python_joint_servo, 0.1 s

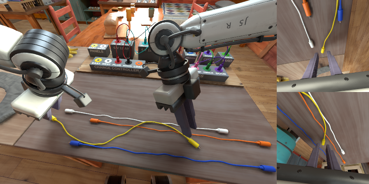R joints 116 22 -109 111 -51 100 35, 279 -151 67, -37 -38 -85, 72 -70 0, 22. L joints 134 39 -125 133 -79 96 -20, 336 290 66, 10 52 -85, -98 19 0, 30. Torso joints 212. Base. Head 0 49. Camera 148 0 378, 66 0 -75, 0 -100 0
right.servo_j([2.030, 0.379, -1.900, 1.937, -0.885, 1.749, 0.618])
right.gripper.move(0.022)
left.servo_j([2.334, 0.680, -2.183, 2.328, -1.376, 1.671, -0.344])
left.gripper.move(0.030)
torso.move(0.212)
base.move(0.000, 0.000, 0.000)
head.move(0.002, 0.850)

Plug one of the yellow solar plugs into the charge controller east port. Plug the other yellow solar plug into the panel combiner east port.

right.servo_j([2.003, 0.397, -1.922, 1.994, -0.928, 1.711, 0.629])
left.servo_j([2.300, 0.716, -2.225, 2.356, -1.463, 1.648, -0.355])
